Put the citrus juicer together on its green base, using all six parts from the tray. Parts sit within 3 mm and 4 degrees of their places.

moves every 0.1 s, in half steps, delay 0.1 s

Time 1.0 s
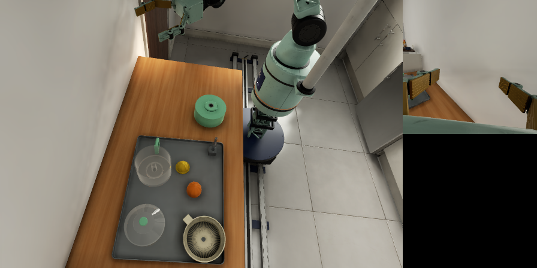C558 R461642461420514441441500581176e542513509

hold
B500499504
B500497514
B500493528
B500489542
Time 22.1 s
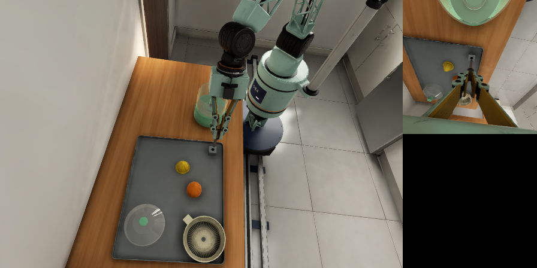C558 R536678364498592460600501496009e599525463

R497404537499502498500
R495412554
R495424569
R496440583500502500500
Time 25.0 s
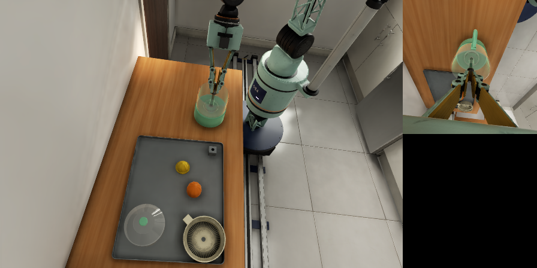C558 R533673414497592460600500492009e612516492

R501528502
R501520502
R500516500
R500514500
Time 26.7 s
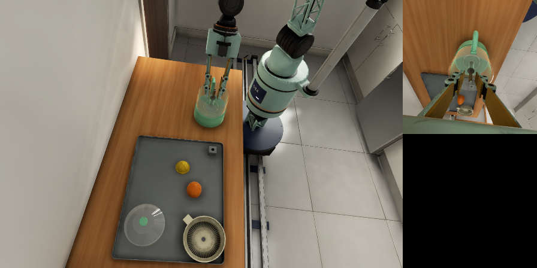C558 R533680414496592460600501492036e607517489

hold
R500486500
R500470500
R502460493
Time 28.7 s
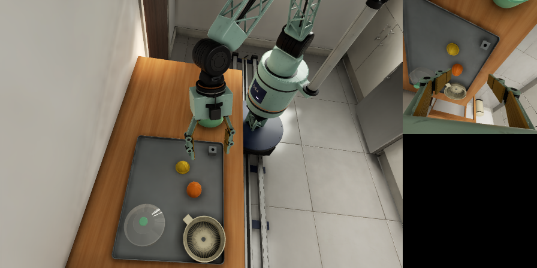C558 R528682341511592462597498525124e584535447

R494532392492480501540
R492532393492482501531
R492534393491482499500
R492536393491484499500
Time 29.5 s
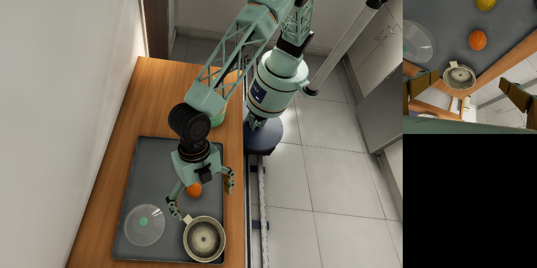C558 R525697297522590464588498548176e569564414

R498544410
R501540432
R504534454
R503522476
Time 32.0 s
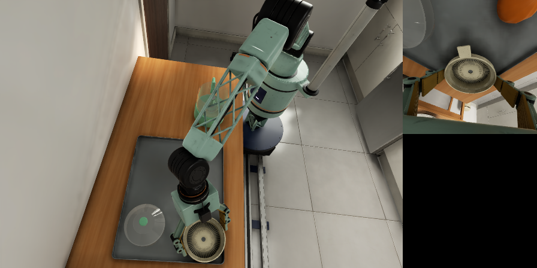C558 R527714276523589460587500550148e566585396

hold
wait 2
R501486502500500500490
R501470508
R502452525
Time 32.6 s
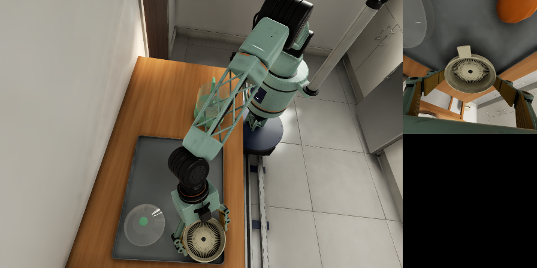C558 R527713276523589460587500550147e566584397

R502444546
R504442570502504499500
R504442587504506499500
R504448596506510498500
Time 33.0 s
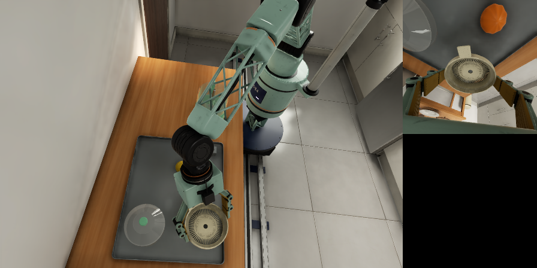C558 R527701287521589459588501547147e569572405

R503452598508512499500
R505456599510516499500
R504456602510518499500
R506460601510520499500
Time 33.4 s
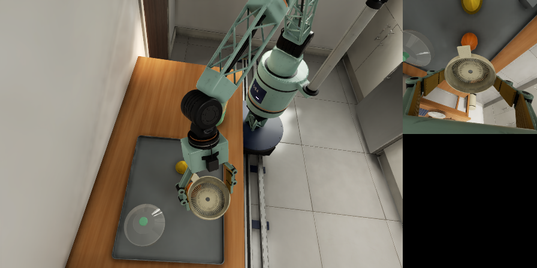C558 R528691308516589458593500537147e575555421

R506460601510522499500
R504462602508524499500
R505464604508526499500
R505464604508526499500
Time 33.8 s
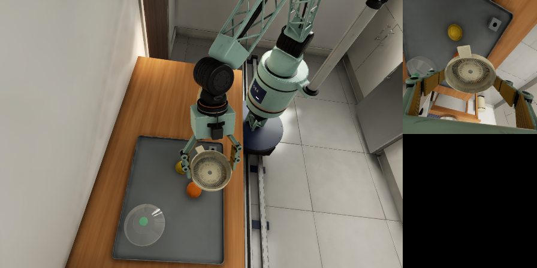C558 R529683330509591459598499520147e583541437

R505466604510528499500
R505466604508526499500
R504466602506526500500
R503468604506526500500
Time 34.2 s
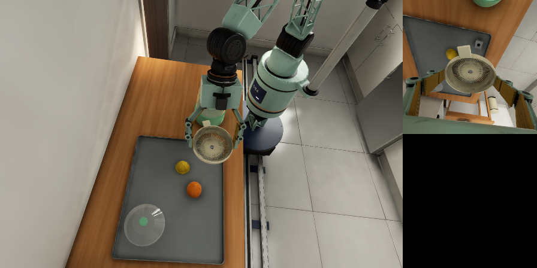C558 R531675352501592460600499500147e593529454

R505470604506526500500
R505470604506524500500
R504470606504522501500
R504474606504520499500
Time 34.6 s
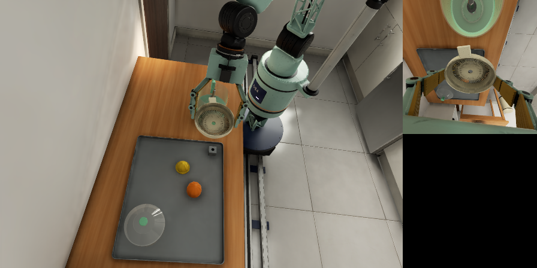C558 R532669374493592461598500481147e604521471

R505476606504516499500
R504478606506514498500
R503480604506510500500
R504486596504506501500
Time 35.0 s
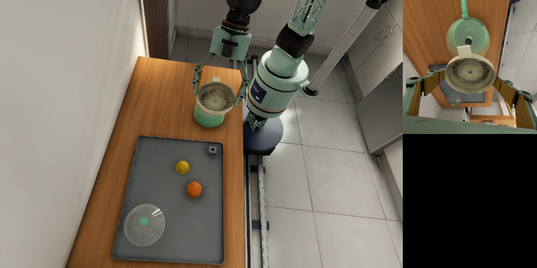C558 R533664397488592462595499470147e615516487

R504496581
R500508559506502498500
R499516536
R499516515
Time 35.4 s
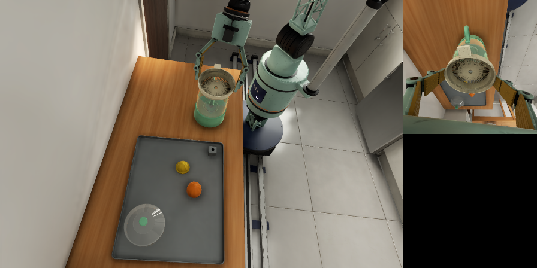C558 R534663412488592462595500468147e622514496

R497512505
R498508501
hold
hold
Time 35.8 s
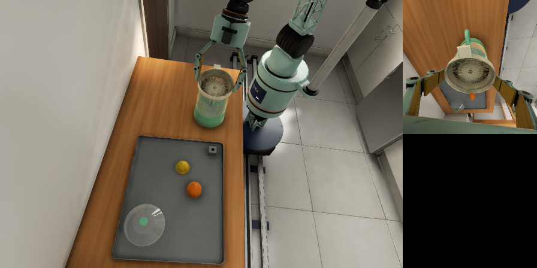C558 R534666413488593464595500468147e621514495

hold
R500500500
R500504500498502501500
R500508500
R500510500
R500510500
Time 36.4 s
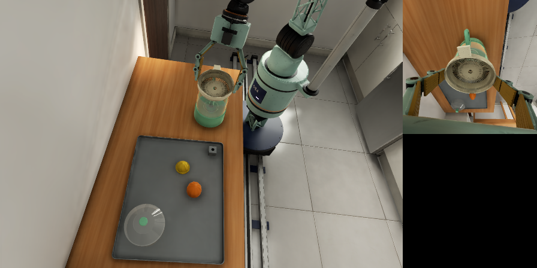C558 R534667413487592463594500467147e620514495

R500510500
R500510500
R501510502
R501510504
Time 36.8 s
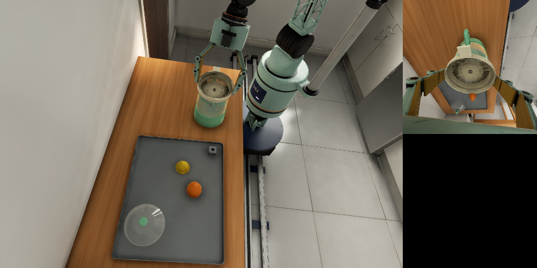C558 R534669413487592463594500467147e619514494

R501510504
R501510502
R500512500
R500510500
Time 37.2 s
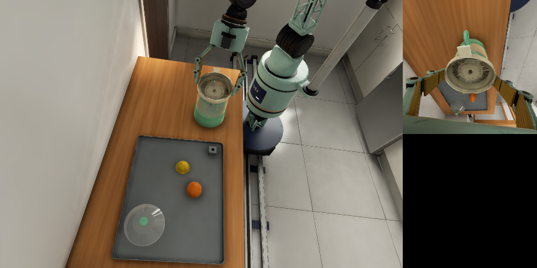C558 R534671414487592463594500467147e618515493

R500510500
R501508502
R500506500
R499504498
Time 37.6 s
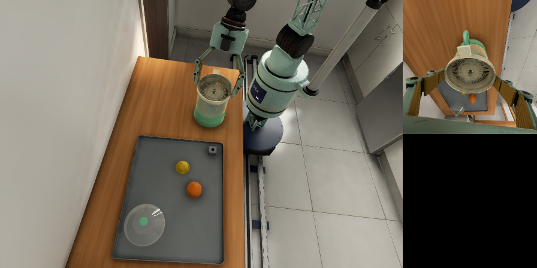C558 R534673414487592463594500467147e617515493

R499506498
R499508498
R499506498
R500506500496500501500
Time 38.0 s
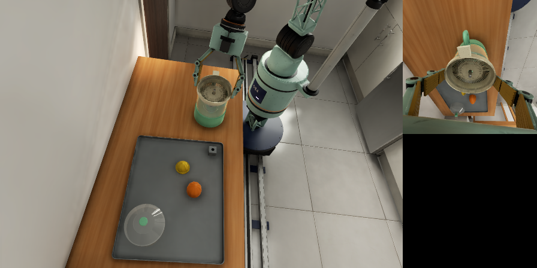C558 R534675414487592463594500467147e615515492

R501508502492500503500
R501510502491500503500
R503510501491500503500
R501510502493500504500
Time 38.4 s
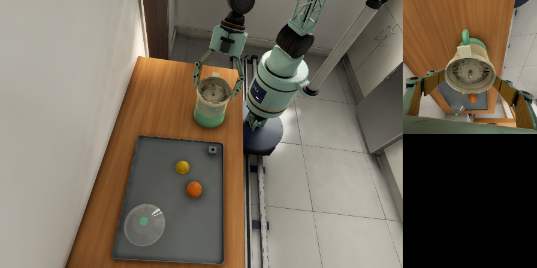C558 R534677414486590459594500467147e614515492

R501510502
R501510502
R500508500
R500504500
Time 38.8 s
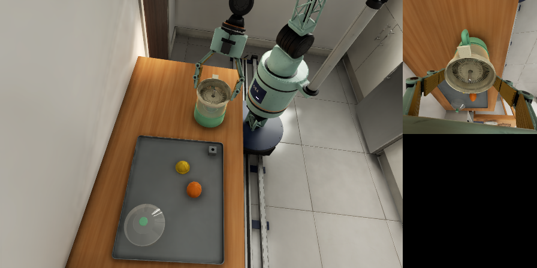C558 R534679414484589456594501467147e614515492

hold
R500502500500500500500
hold
R500500500
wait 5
R500500500500500500525
hold
hold
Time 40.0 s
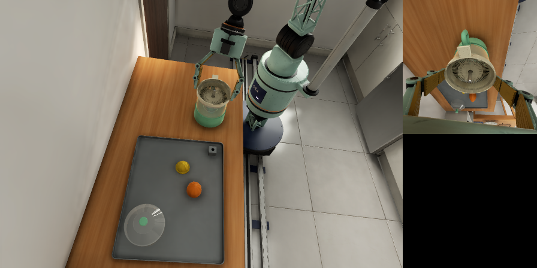C558 R534679414485589456595500467147e613516492

hold
hold
hold
hold
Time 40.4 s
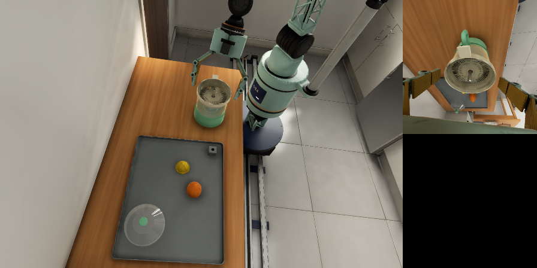C558 R534679414485589456595500467172e613516492

hold
R500486500
R499472498
R499464496
R494466487
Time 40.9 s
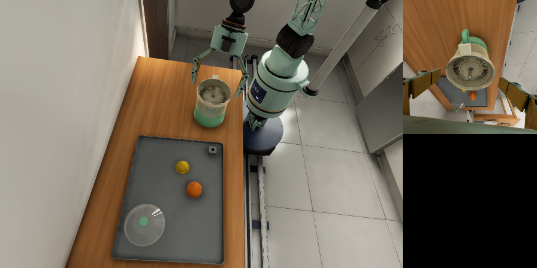C558 R534674414485589456595500467172e617515494

R488478470
R480492452
R472508429500502500500
R467516414500504500460
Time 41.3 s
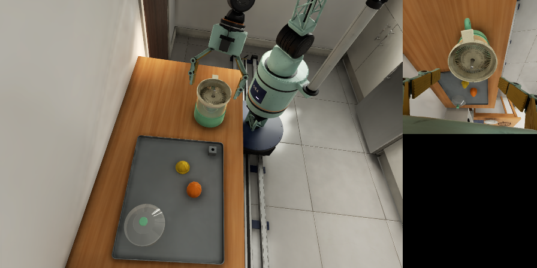C558 R531672406485589457594500467172e615515492

R463526407500504500460
R463532407500504500460
R463534407498506501460
R465536406498508501460
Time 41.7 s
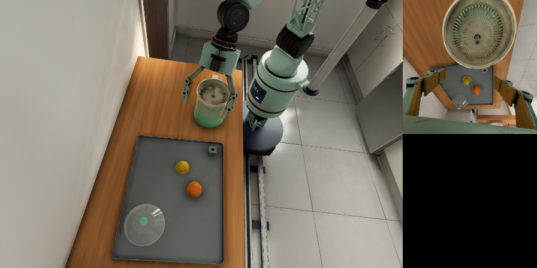C558 R523678387485590460593500464140e603520478

R465538408498506501460
R466542410498506501460
R464546411498506501460
R467548412499504503460
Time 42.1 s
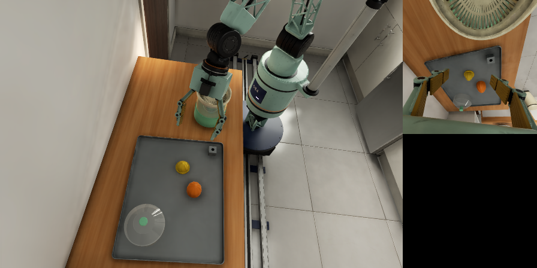C558 R515687368484591462591500459126e592527462

R468548422497504503460
R474546433497502503473
R480540454
R488532470496500501500
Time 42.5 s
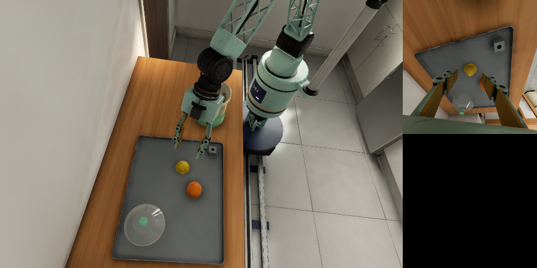C558 R509697352482591464591500457078e583536447

R496518487
R498510494
hold
hold
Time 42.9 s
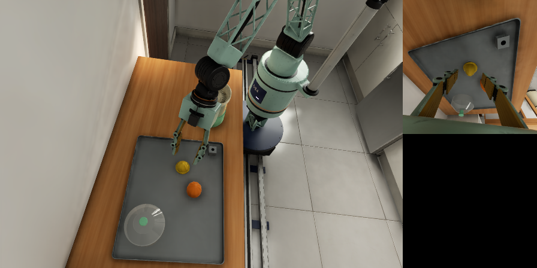C558 R508701350482591462590500457078e579540442

hold
R499510496
R497524491
R492538484
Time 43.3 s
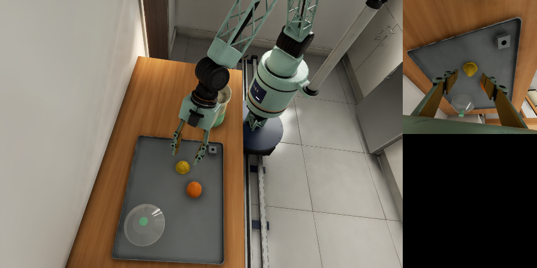C558 R507702349482591462590500457078e579540442

R492544482498500501500
R492540484
R494530487
R497520491
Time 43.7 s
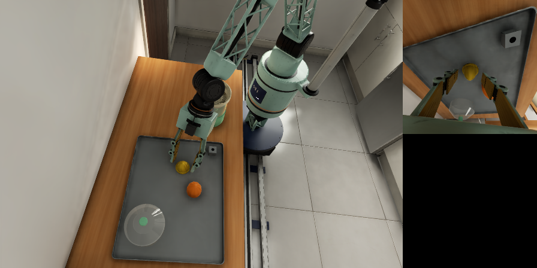C558 R506710346482591462590500457078e575545436

R498518494
R499508496
hold
R500500500
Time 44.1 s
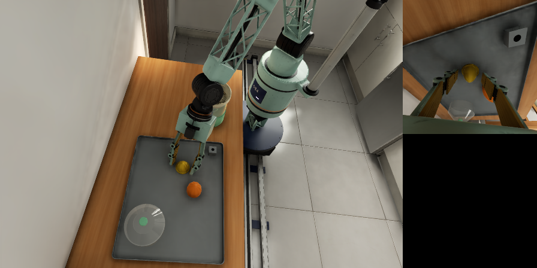C558 R505713344482590461590500457078e573548434

R500500500500500500460
R500500500500500500460
R500500500500500500460
R500500500500500500468
hold
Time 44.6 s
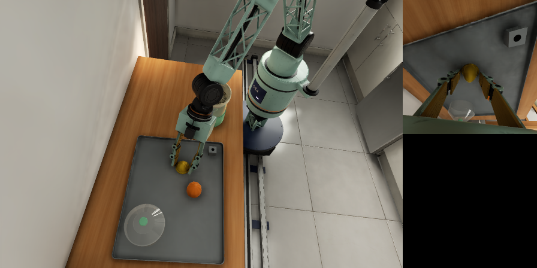C558 R505713344482590461590500457055e573548434

hold
hold
hold
R500486500500500500490
R501470502
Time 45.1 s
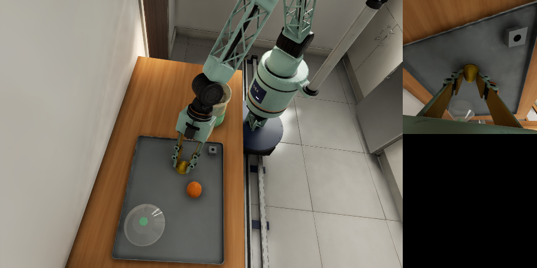C558 R505713344482590461590500457043e573548434

R502444506
R503424509
R510410524
R516406537500502500500
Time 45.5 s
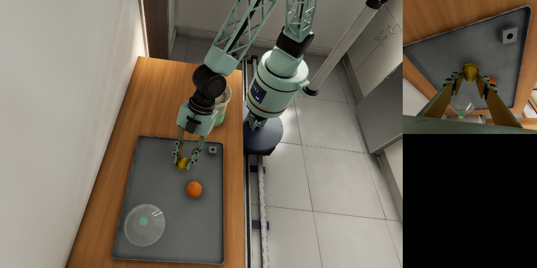C558 R506703345482590461590500457043e577542439

R521412552
R525420563
R528430573
R533436580
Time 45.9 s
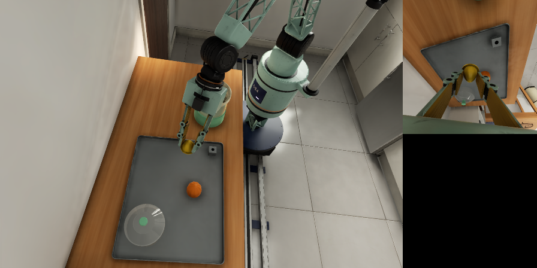C558 R510684356480590460590500456043e589531454

R535444585503502497500
R535450587
R536456589504502499500
R538460591
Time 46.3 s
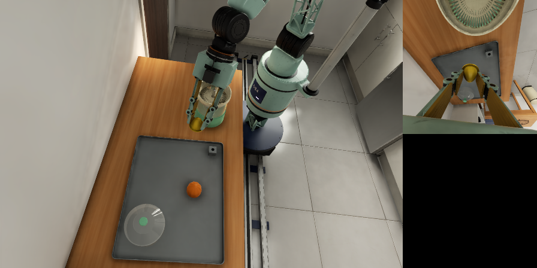C558 R517671373480590460590500456043e601522471

R540464594
R538470595
R538476597503502497500
R538482595
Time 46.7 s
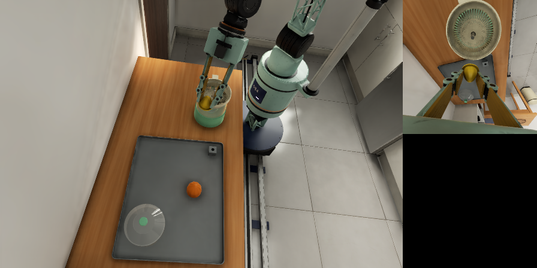C558 R525663393480589460589500455043e615516487

R534494584
R527504569
R517518545
R511524526
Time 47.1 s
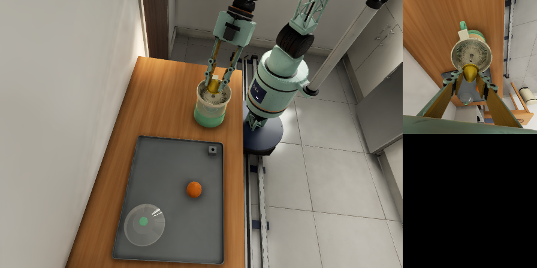C558 R533661411480589460589500454043e626513498

R503524508
R501514504
R501506502
R500502500
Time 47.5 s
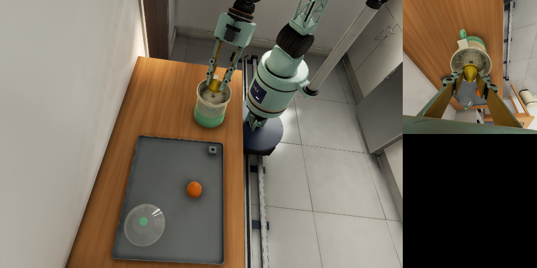C558 R534665414480590462589500454043e626513498

hold
hold
hold
R500504500
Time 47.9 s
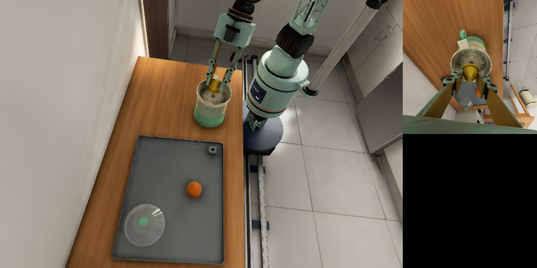C558 R534665414480590462589500454043e625513498

R500510500
R500512500
R498510501
R498508501
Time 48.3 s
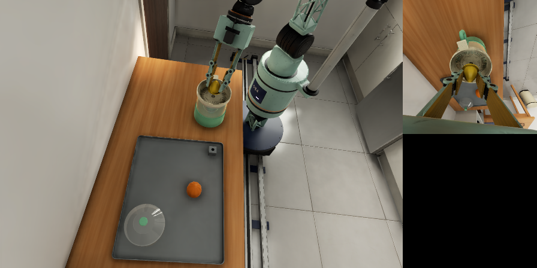C558 R534667414481590462589500454043e624513497

R500508500
R500506500
R500504500
R500506500
